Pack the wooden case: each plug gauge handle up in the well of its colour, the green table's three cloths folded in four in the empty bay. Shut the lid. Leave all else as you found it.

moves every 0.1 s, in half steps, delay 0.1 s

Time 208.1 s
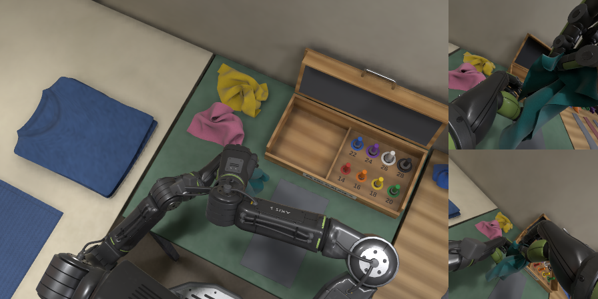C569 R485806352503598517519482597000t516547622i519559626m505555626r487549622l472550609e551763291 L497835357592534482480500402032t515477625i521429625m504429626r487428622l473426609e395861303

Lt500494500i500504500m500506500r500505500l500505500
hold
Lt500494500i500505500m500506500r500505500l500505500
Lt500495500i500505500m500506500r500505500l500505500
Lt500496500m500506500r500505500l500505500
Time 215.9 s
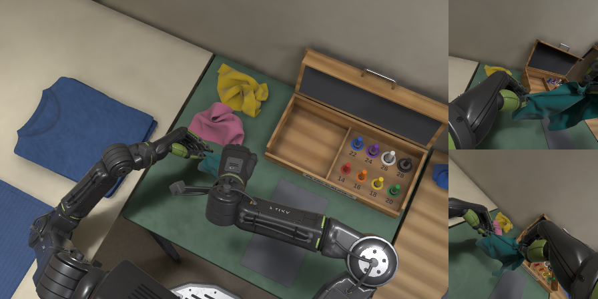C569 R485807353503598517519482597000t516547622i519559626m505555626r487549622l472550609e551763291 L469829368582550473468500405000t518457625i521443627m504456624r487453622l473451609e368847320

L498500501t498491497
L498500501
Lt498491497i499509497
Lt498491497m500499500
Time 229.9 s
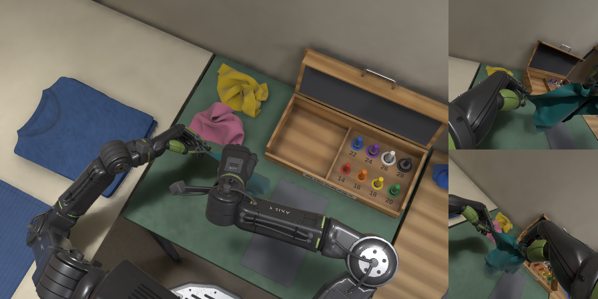C569 R485806352504598517519482597000t516547622i518559626m505555626r487549622l472550609e551763291 L467829370582550473468500405000t516448622i523442627m505461621r487453622l473451609e367846320

hold
L502496496
hold
hold
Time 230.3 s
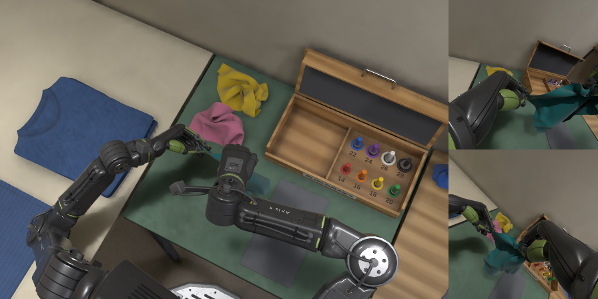C569 R485806352504598517519482597000t516547622i518559626m505555626r487549622l472550609e551763291 L467829370582550473468500405000t516447622i523442627m505461621r487453622l473451609e367846320

hold
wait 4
Rt504526485
Rt503517490i501483493m500494496r500505500l499505501
Rt500494500i502500498m499508499r499518501l498516502
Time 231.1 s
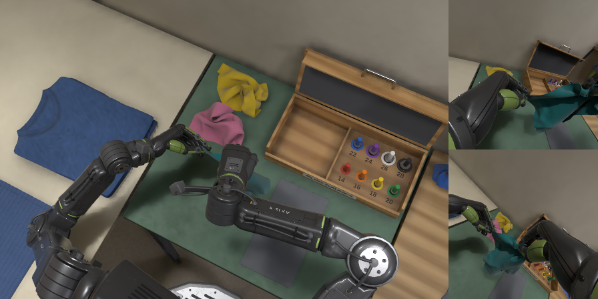C569 R485806352504598517519482597000t516547622i518559626m505555626r487549622l472550609e551763291 L467829370582550473468500405000t516447622i523442627m505461621r487453622l473451609e367846320

Rt499472503i502515499m499521500r499529501l499524501
Rt499468503i502517499m500519500r500521500l501524499
Rt500471502i501518500m500515500r501510499
Rt500488500i500508500r501504499l501508499
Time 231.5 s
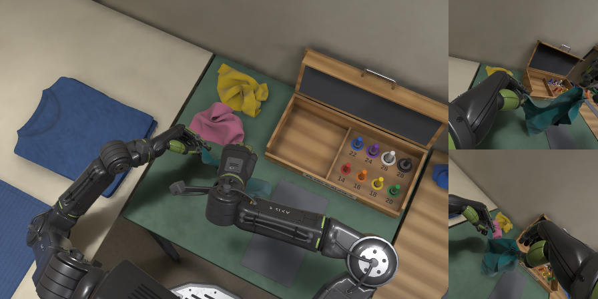C569 R485806352504598517519482597019t515534623i520566625m504568626r486571623l471569611e551763291 L467829370582550473468500405000t516447622i523442627m505461621r487453622l473451609e367846320

Rt500497500i500502500
Rt500501500
hold
hold
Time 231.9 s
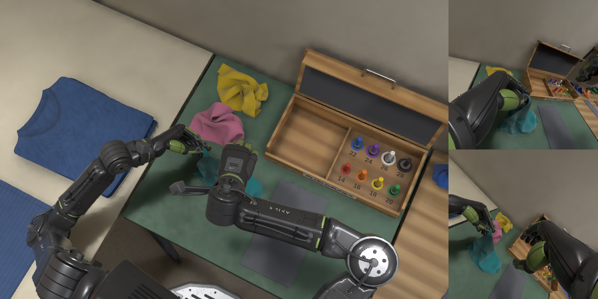C569 R485806352504598517519482597048t515515624i521578625m504577625r487578622l472581610e551763291 L467829370582550473468500405000t516447622i523442627m505461621r487453622l473451609e367846320

hold
hold
hold
hold
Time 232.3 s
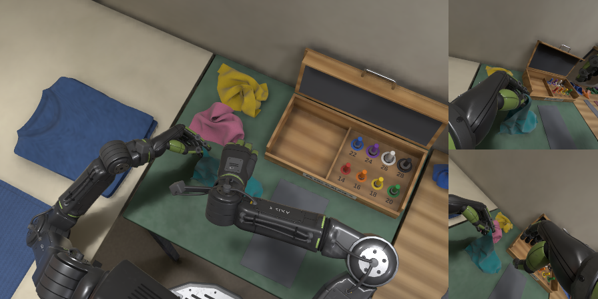C569 R485806352504598517519482597047t515516624i521578625m504578625r487578622l472581610e551763291 L467829370582550473468500405000t516447622i523442627m505461621r487453622l473451609e367846320

hold
hold
hold
hold
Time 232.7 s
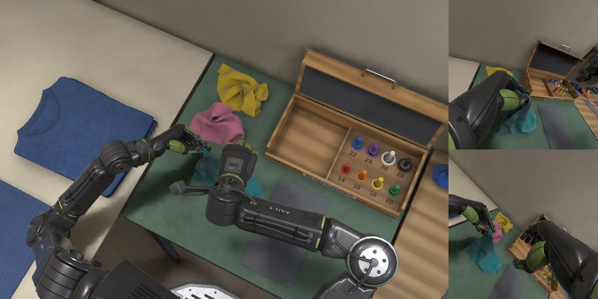C569 R485806352504598517519482597047t515516624i521578625m504578625r487578622l472581610e551763291 L467829370582550473468500405000t516447622i523442627m505461621r487453622l473451609e367846320

hold
R507496495499502503500t500505500i500495500m500495500r500494500l501496500 L499496496501500502500
R513496491500504507500 L499492496502500503500
R523496487500506514500t500505500i500495500m500495500 L499486496503500505500
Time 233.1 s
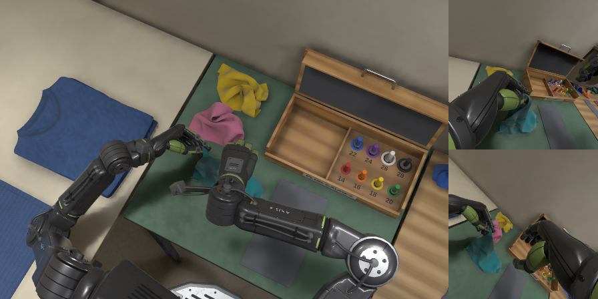C569 R486806352503599517520483596046t515516624i521577625m504577625r487577622l472580610e551763291 L467829370582550473468500405000t516447622i523442627m505461621r487453622l473451609e367846320

R530494484500506517500t500501500i500499500m501500500l500496500 L500482493505500507500
R535492481502508521500t500507499i500496500m500498500 L500478493506500508500
R539492478501510523500t500502500i500498500 L497478492505500511500
R539494478501510523500t500508499i500496500m500497500 L497478492505500511500
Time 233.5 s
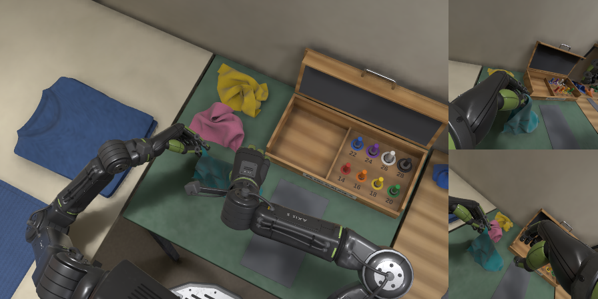C569 R491805350492598518527485595037t515521624i521572625m504573625r487572622l473575610e559766285 L467826369579555474468501405000t516447622i523442627m505461621r487453622l473451609e367844323

R539496478504510524500t500498500i500501500m500499500 L497476492507498510500
R534500479506508523500t500499500i500501500 L497474492507500510500
R532504480506508523500 L497474492507500510500
R530512480505508525500 L499472491507500510500
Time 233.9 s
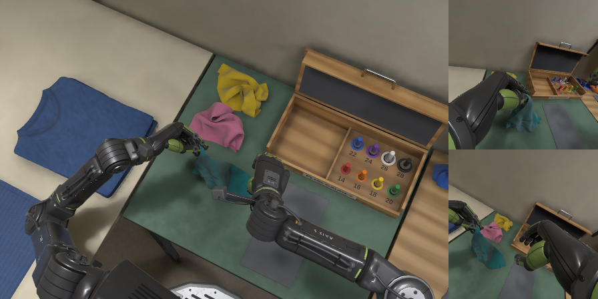C569 R498805346476595521536488593032t515524624i521571625m504570625r487572622l473574610e568772274 L466821368575562478469503405000t516447622i523442627m505461621r487453622l473451609e367840328

R530518480505508525500 L499472491507500510500
R527520479507508524500 L500472493507500510500
R522524480509508523500e520534445 L503472493507500510500
R521528481509508523500e519532443 L504472492507502510500
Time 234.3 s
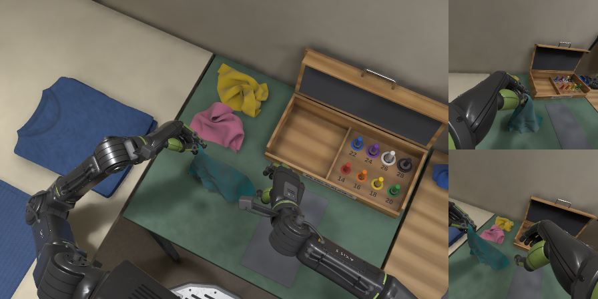C569 R504808343462589527543491590032t515523624i521571625m504570625r487572622l473574610e574781262 L465817367571568481469506405000t516447622i523442627m505461621r487453622l473451609e368836334

R519528482509508523500 L504472492507502510500t504474484
R519530482510508522500 L506472491507500510500
R519528482512506521500 L509470492507500510500
R518528480510506522500 L510470490506502508500
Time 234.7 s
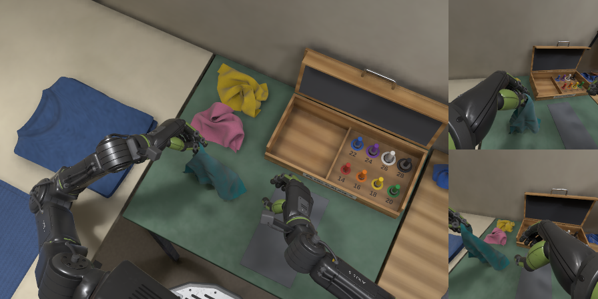C569 R508814339448577537550493586033t515523624i521571625m504571625r487572622l473574610e578788249 L466811366564575485468509406000t516447622i523442627m505461621r487453622l473451609e372831341

R518528480510508522500 L510468490506502508500
R519528482511508524500 L509468492506502508500
R519528482511506524500 L509468492507500507500
R518528480510506522500 L509470492508500509500
